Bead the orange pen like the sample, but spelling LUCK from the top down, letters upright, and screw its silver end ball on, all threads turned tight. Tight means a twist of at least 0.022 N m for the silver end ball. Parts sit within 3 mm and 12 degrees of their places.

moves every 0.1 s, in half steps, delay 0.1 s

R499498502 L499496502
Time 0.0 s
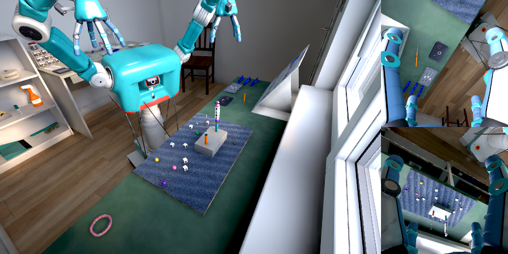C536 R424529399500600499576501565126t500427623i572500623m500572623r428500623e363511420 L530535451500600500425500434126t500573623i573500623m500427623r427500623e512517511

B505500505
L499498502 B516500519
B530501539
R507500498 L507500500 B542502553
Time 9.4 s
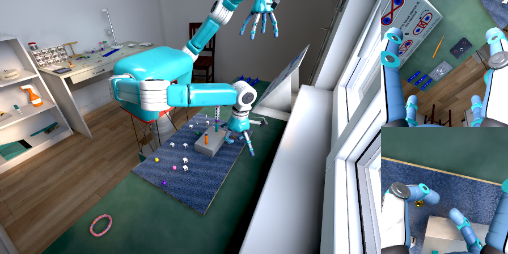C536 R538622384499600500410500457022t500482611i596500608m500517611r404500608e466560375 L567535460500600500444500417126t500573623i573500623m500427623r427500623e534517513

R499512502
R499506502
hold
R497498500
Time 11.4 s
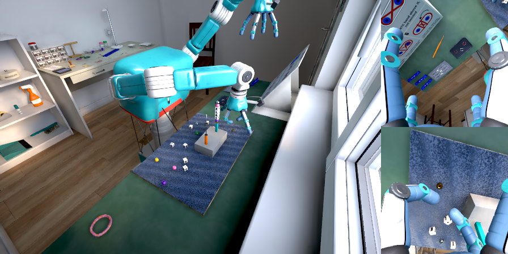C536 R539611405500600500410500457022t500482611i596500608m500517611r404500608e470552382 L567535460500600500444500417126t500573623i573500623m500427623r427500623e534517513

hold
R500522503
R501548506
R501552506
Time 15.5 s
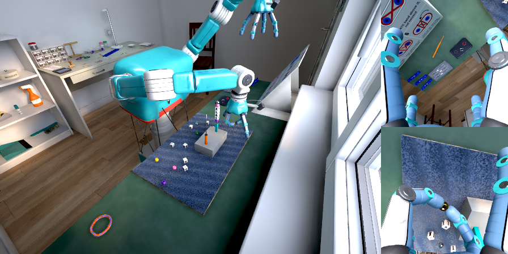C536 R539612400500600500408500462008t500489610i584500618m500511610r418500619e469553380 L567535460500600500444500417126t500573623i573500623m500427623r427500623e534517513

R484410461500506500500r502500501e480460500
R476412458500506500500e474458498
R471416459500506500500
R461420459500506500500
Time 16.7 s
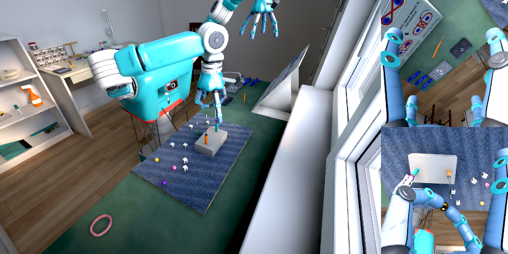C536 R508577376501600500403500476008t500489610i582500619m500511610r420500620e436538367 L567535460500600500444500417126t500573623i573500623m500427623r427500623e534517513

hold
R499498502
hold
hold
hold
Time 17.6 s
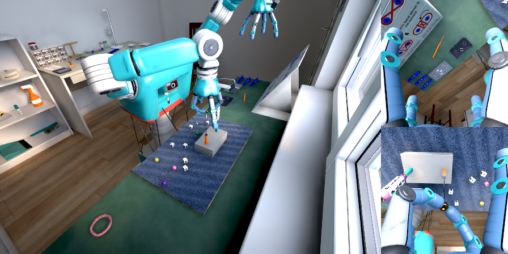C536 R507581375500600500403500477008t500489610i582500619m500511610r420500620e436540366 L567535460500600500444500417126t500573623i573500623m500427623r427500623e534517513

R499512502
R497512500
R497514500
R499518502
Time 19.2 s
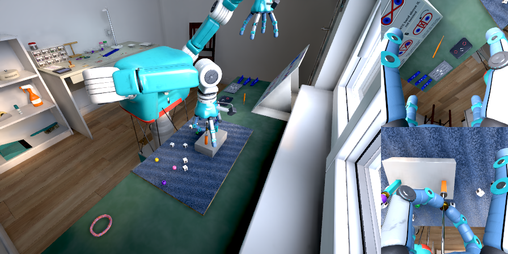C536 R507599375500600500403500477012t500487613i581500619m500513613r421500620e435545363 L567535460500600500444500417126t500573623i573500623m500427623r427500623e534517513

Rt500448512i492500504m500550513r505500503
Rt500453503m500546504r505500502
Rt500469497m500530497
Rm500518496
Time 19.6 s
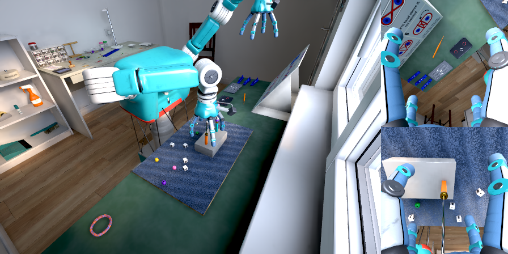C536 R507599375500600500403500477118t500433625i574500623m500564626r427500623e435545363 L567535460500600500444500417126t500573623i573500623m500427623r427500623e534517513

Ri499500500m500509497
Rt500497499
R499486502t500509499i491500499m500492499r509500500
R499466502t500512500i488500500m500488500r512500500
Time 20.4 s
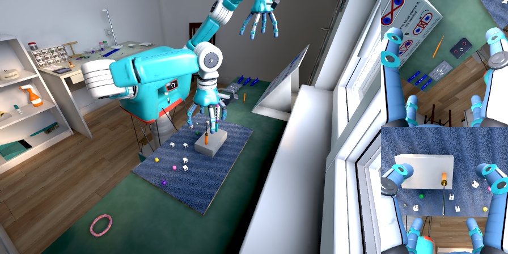C536 R507583374501600500402501478099t500443624i555500624m500555624r445500623e435540365 L567535460500600500444500417126t500573623i573500623m500427623r427500623e534517513

R457452461t500505500i489500500m500489500r511500500e464486498
R440494443500502500500t500507500i489500500m500489500r512500500e441502486
R430526434t500508500i489500500m500489500r512500500
R431540432500502500500t500508500i488500500m500488500r512500500
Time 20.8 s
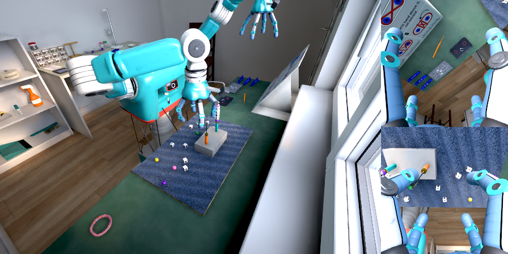C536 R497579365501600500402501479081t500449624i544500624m500544624r457500623e427539364 L567535460500600500444500417126t500573623i573500623m500427623r427500623e534517513

R433548436t500508500i488500500m500488500r512500500
R436556438t500509500i488500500m500487500r512500500
R440562443500502500500t500511500i487500500m500487500r513500500
R443568446t500512500i487500500m500487500r512500500
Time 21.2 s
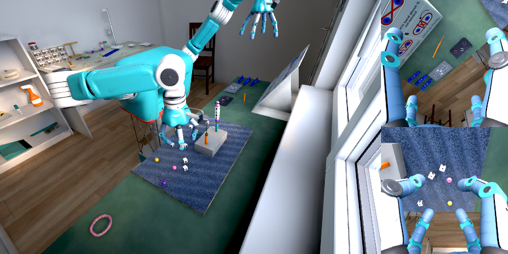C536 R481593349500600500402500480053t500462624i529500624m500528624r472500624e409548359 L567535460500600500444500417126t500573623i573500623m500427623r427500623e534517513

R451570452500502500500t500513499i494500499m500494499r506500499
R458570459t500514499i494500499m500495499r505500499
R466560468t500502499i495500499m500496499r504500499
R477544481500502500500t500503498i490500497m500490497r510500497
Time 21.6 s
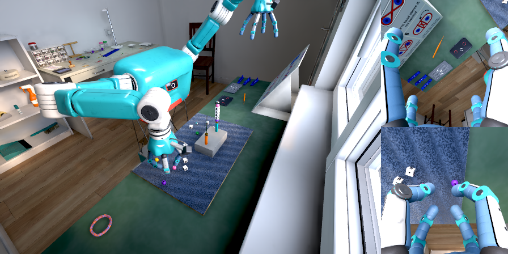C536 R471608339500600501402500481031t500476623i520500623m500520623r480500623e401553358 L567535460500600500444500417126t500573623i573500623m500427623r427500623e534517513

R485526489t500505500i499500500m500499500r501500500
Rt500503501
Rt500503501
Rt500501500i499500500m500499500r501500500
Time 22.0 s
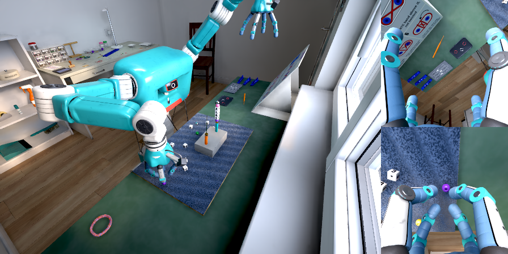C536 R470612338500600501402500482026t500478623i518500623m500518623r482500622e399554358 L567535460500600500444500417126t500573623i573500623m500427623r427500623e534517513

Rt500504498i493500497m500493497r507500497
R497500500t500502499i498500499m500498499r502500499
R493508500t500501500i503500501m500503501r497500501
R493514500t500500501
R494516501e499496502
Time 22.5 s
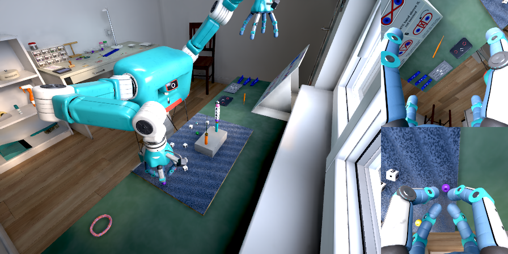C536 R469613338500600501402500482022t500481622i517500622m500517622r483500622e399555358 L567535460500600500444500417126t500573623i573500623m500427623r427500623e534517513

R497516500
R500514500
R499520502
R499530502
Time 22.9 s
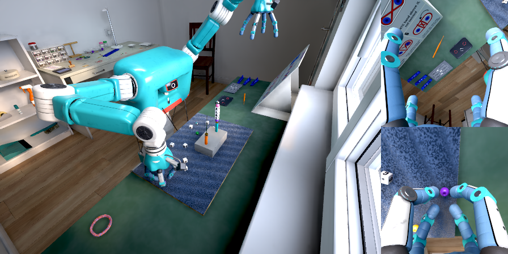C536 R469617338500600500402500482025t500481623i519500623m500519623r481500623e399555358 L567535460500600500444500417126t500573623i573500623m500427623r427500623e534517513

R499530502t500504500i495500500m500495500r504500500
R500518500
R500508500t500505500i495500500m500495500r504500500
R499504502t500505500i495500500m500495500r505500500
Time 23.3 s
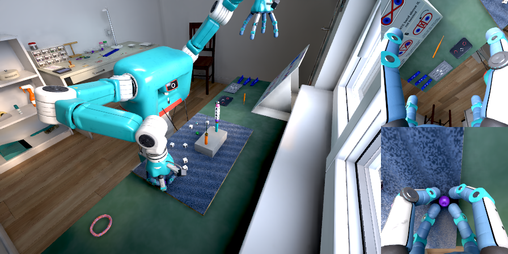C536 R469623338500600500402500482019t500484623i516500623m500516623r483500623e400556358 L567535460500600500444500417126t500573623i573500623m500427623r427500623e534517513

R499504502500500500500t500504500i496500500m500496500
Rt500505500i495500500m500496500r505500500
R499504502t500499500i495500500m500501500r501500500
Rt500502498i497500498m500497498r503500498
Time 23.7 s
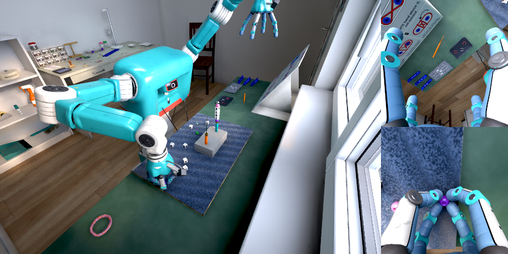C536 R469622338500600500402500482012t500488624i512500623m500513623r487500624e400556358 L567535460500600500444500417126t500573623i573500623m500427623r427500623e534517513

Rt500506497i493500496m500491496r508500496
Rt500509496i490500494m500487494r513500494
Rr512500494
R499496502
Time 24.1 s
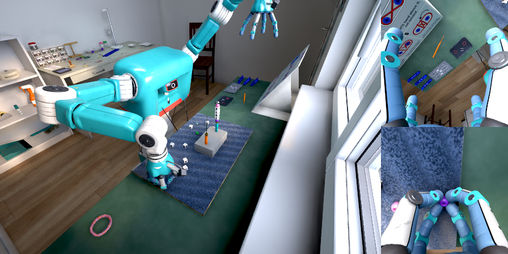C536 R469623338500600500402500482010t500489623i511500622m500512623r488500623e400556358 L567535460500600500444500417126t500573623i573500623m500427623r427500623e534517513

R499482502i490500495m500489495
R502462504
R509442512
R518430523
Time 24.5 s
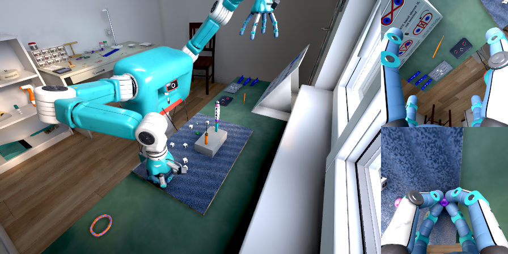C536 R469619338500600500402500482009t500489623i511500622m500512623r488500623e399555358 L567535460500600500444500417126t500573623i573500623m500427623r427500623e534517513

R530426534
R539426541499498502500
R546428546
R549434551500498500500e545470506
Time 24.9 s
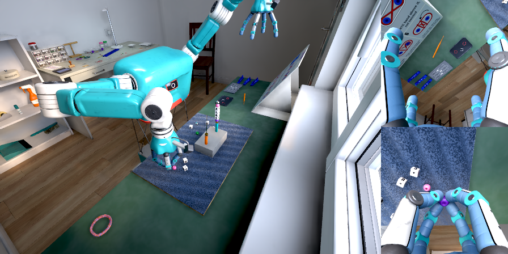C536 R476604344500600500402500481009t500489623i511500622m500512623r488500623e404551358 L567535460500600500444500417126t500573623i573500623m500427623r427500623e534517513

R550440554
R551442555
R553444553
R554444555500498500500
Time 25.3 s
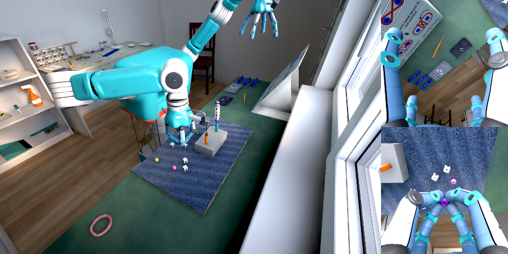C536 R489589357500600500402500480009t500489623i511500622m500512623r488500623e418544361 L567535460500600500444500417126t500573623i573500623m500427623r427500623e534517513

R556446559
R553450556
R549456551
R542464544
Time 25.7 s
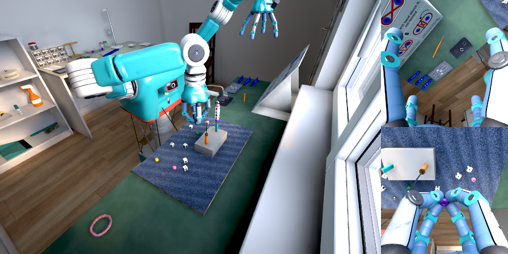C536 R501578369500600500402500480009t500489623i511500622m500512623r488500623e431539365 L567535460500600500444500417126t500573623i573500623m500427623r427500623e534517513

R531474532500498500500
R516484519
R504492508
hold
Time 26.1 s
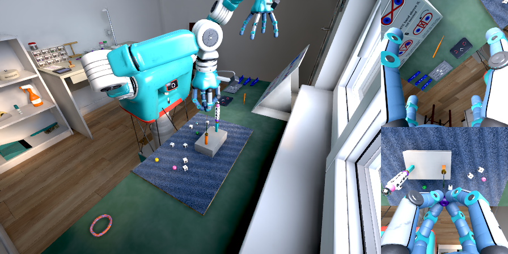C536 R507574375500600500402500479009t500489623i511500622m500512623r488500623e436537367 L567535460500600500444500417126t500573623i573500623m500427623r427500623e534517513

hold
hold
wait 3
R502512497e500500500
R506524495m500489494r510500495
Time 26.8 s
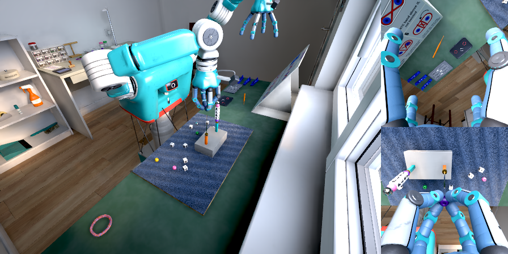C536 R507574375500600500402500479009t500489623i511500622m500512623r488500623e436537367 L567535460500600500444500417126t500573623i573500623m500427623r427500623e534517513

R504522498
R500516500
R499512502
R499512502
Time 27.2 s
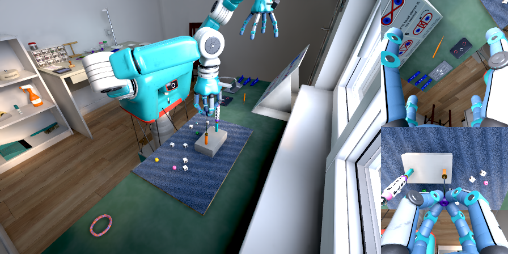C536 R508579375500600500402500479009t500489623i511500622m500511623r488500623e436538367 L567535460500600500444500417126t500573623i573500623m500427623r427500623e534517513

R497516500
R497522500
R496534502
R498546503
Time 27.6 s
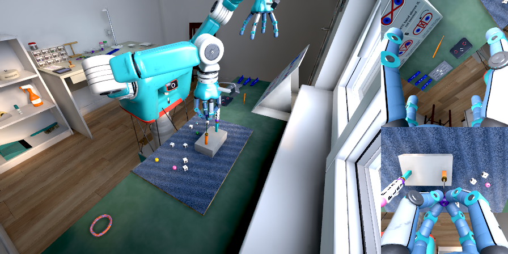C536 R508583375500600500402500479009t500489623i511500622m500511623r488500623e436540366 L567535460500600500444500417126t500573623i573500623m500427623r427500623e534517513

R499556502
R499558502
R499542502
R499522502
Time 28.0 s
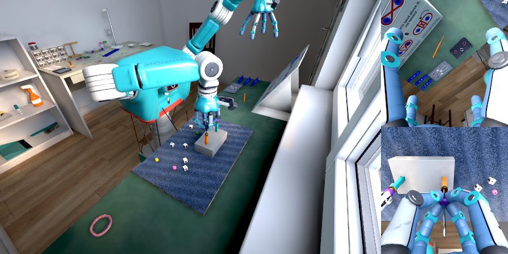C536 R507597375500600500402500479009t500489623i511500622m500511623r488500623e435545363 L567535460500600500444500417126t500573623i573500623m500427623r427500623e534517513

R499508502
hold
hold
hold
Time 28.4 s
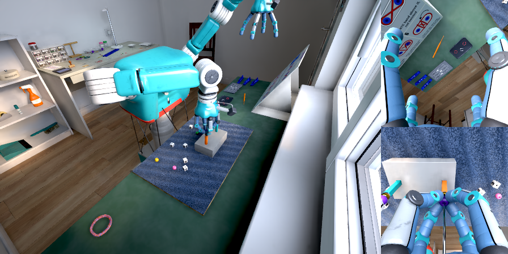C536 R507599375500600500402500479009t500489623i511500622m500511623r488500623e435546363 L567535460500600500444500417126t500573623i573500623m500427623r427500623e534517513

Rt500508496i491500496m499489494
hold
hold
R500496500
hold
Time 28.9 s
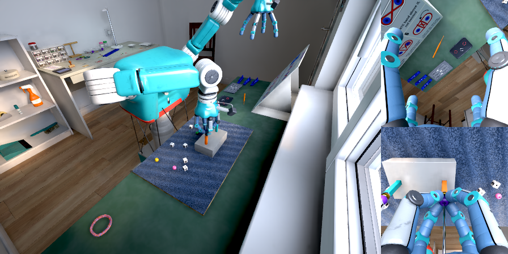C536 R507599375500600500402500479009t500489623i511500623m500512623r488500623e435546363 L567535460500600500444500417126t500573623i573500623m500427623r427500623e534517513

hold
Rt500506497i493500496m499491495r508500496
Rt500502499i498500499m500497499r503500499
Rt500499500i501500500m500501500r499500500
Rt500498500i502500500m500502500r498500500
Rt500497500i503500500m500503500r497500500
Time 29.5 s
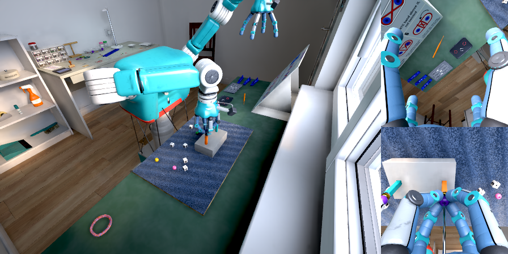C536 R508599375500600500402500479011t500488623i512500623m500513623r487500623e435546363 L567535460500600500444500417126t500573623i573500623m500427623r427500623e534517513

Rt500496500i504500500m500504500r496500500
Rt500494500i506500500m500505500r495500500
Rr497500500
Rr498500500
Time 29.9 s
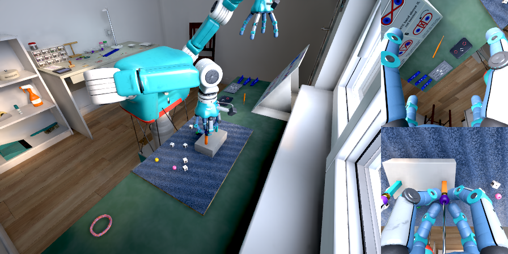C536 R508599375500600500402500479022t500483623i516500623m500517623r482500623e436546363 L567535460500600500444500417126t500573623i573500623m500427623r427500623e534517513

hold
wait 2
R499496502
R499490502
R499478502
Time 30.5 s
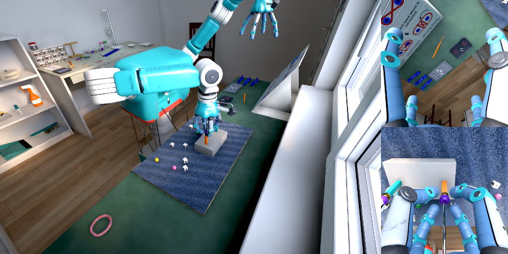C536 R508599375500600500402500479025t500481623i519500623m500519623r481500623e436546363 L567535460500600500444500417126t500573623i573500623m500427623r427500623e534517513

R497458500500504500500e498480509
R497440500500508500500
R499416502500508500500
R498402506500508500500
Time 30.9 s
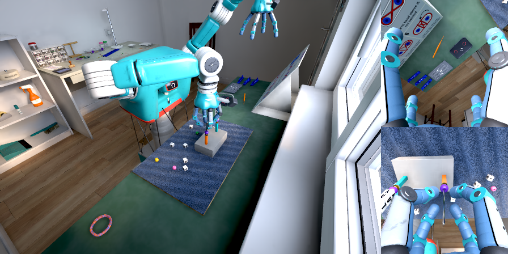C536 R507589375500600500402500483025t500481623i519500623m500519623r481500623e435542364 L567535460500600500444500417126t500573623i573500623m500427623r427500623e534517513

R500404530500508500500
R503424557500508500500
R505466581500510500500
R507506595500510500500e521480523
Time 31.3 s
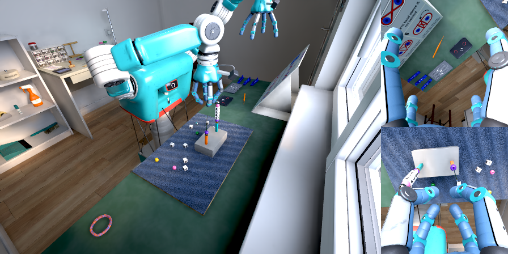C536 R508571386500600500400500490025t500481623i519500623m500519623r481500623e439534370 L567535460500600500444500417126t500573623i573500623m500427623r427500623e534517513

R508534598500508500500
R507550595500508500500
R506564586500510500500
R506572579500510500500
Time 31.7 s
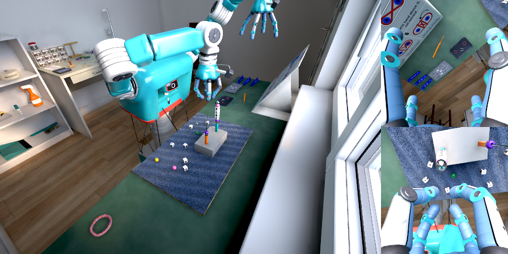C536 R510582407500600500400500497025t500481623i519500623m500519623r481500623e445533374 L567535460500600500444500417126t500573623i573500623m500427623r427500623e534517513

R506580566500508500500
R504588555500510500500
R502588541500510500500e536520509
R502582528501508498500
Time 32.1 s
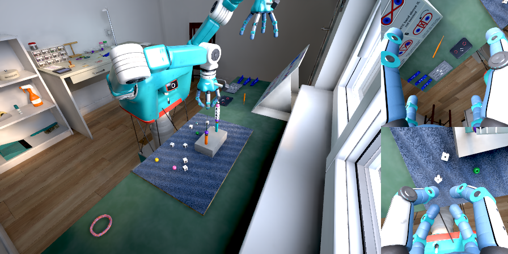C536 R512601419500600499400500504025t500481623i519500623m500519623r481500623e454537376 L567535460500600500444500417126t500573623i573500623m500427623r427500623e534517513

R501562516501508498500
R501544506500508500500
R500520503500506500500
hold
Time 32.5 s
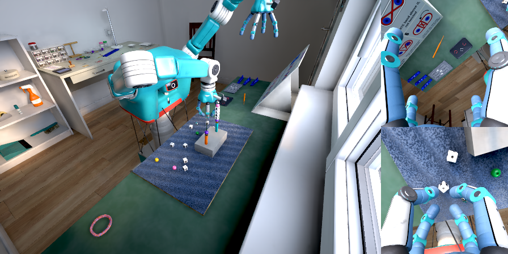C536 R512612421500600500400500509025t500481623i519500623m500519623r481500623e457541376 L567535460500600500444500417126t500573623i573500623m500427623r427500623e534517513

hold
hold
R499520502
R499542504500502500500
R499546504500504500500
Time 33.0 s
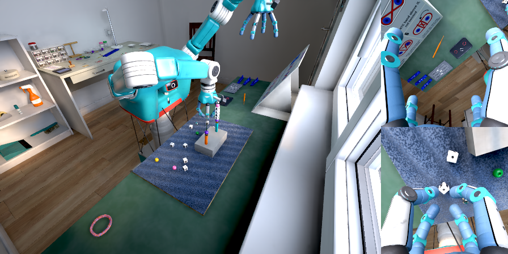C536 R512614421500600500400500509025t500481623i519500623m500519623r481500623e457542376 L567535460500600500444500417126t500573623i573500623m500427623r427500623e534517513

R499538502t500504500i496500500m500496500r504500500
R497524500t500505500m500495500r505500500
R499510502t500505500i495500500m500495500r505500500
R499502502t500505500i495500500m500495500r505500500
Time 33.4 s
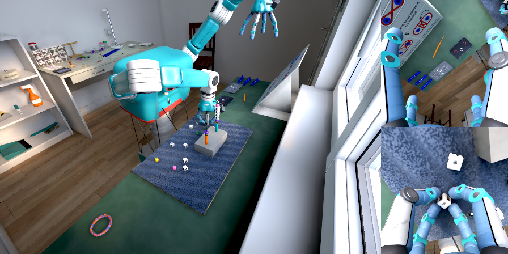C536 R512623422500600500401500511020t500484623i516500623m500517623r483500623e460546376 L567535460500600500444500417126t500573623i573500623m500427623r427500623e534517513

Rt500505500i495500500m500495500r505500500
Rt500505500i495500500m500495500r505500500
Rt500500499i499500500m500499500
Rt500504498i494500497m500494497r506500497
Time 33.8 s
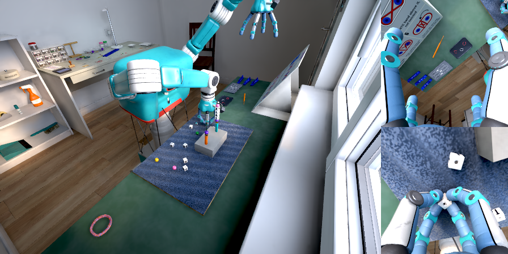C536 R512622422500600500401500511012t500488624i513500624m500513624r487500624e460546376 L567535460500600500444500417126t500573623i573500623m500427623r427500623e534517513

Rt500507496i490500494m500489494r510500494
Rt500509495i488500493m500487493r512500493
Rt500508496m500488494
R500498500r511500494
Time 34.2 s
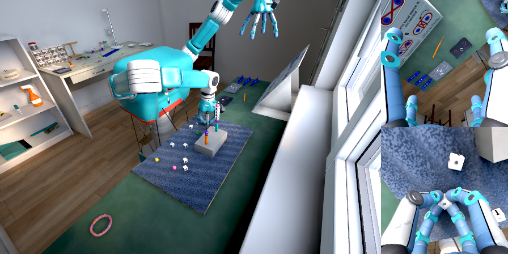C536 R512623422500600500401500511009t500489623i511500623m500512623r489500623e460546376 L567535460500600500444500417126t500573623i573500623m500427623r427500623e534517513

R499486502
R499468502
R498444506500504500500
R498426509500508500500e486462512
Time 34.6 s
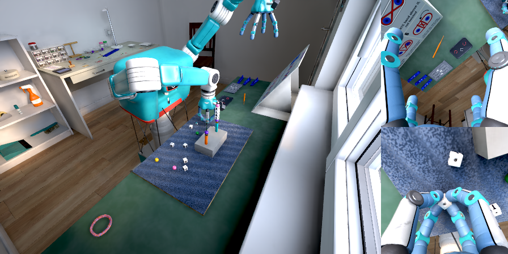C536 R512616422500600500401500512009t500489623i511500623m500512623r489500623e459543376 L567535460500600500444500417126t500573623i573500623m500427623r427500623e534517513

R500410507500508500500e481456513
R498400499500508500500e475456511
R496400485500510500500
R494400471500510500500
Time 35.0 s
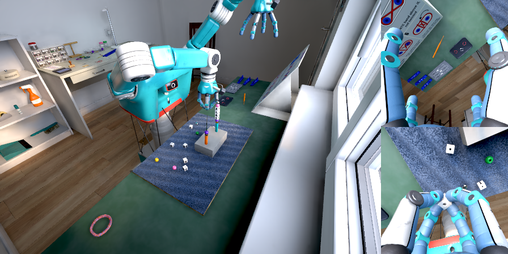C536 R512599422500600500402500518009t500489623i511500623m500512623r489500623e455536378 L567535460500600500444500417126t500573623i573500623m500427623r427500623e534517513

R493412452500508500500
R493424435500508500500
R489438420500510500500
R488452412500510500500
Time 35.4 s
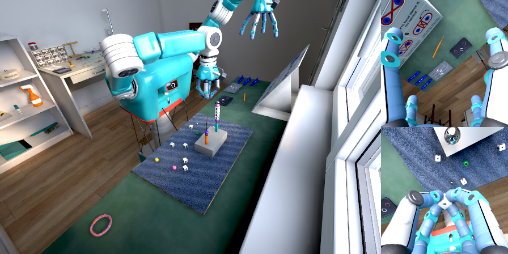C536 R510579408500600501404500526009t500489623i511500623m500512623r489500623e445531376 L567535460500600500444500417126t500573623i573500623m500427623r427500623e534517513

R488466405500510500500
R489476403498510499500
R490486409498510499500e475508484
R491492417499508502500e478506489
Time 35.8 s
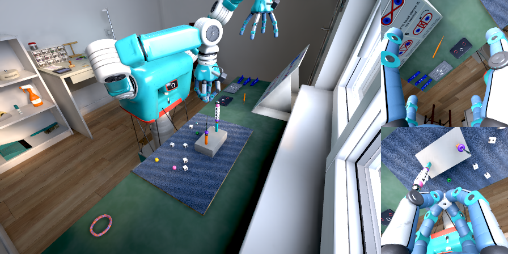C536 R508574386501600500406500534009t500489623i511500623m500512623r489500623e438533371 L567535460500600500444500417126t500573623i573500623m500427623r427500623e534517513

R492494437499508502500
R495498456500510500500
R497498480
R498498496
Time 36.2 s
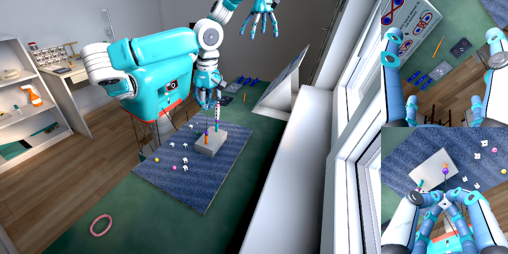C536 R507574376500600501408500539009t500489623i511500623m500512623r489500623e436534370 L567535460500600500444500417126t500573623i573500623m500427623r427500623e534517513

hold
hold
R501510498
R504522495498500499500
R501522496
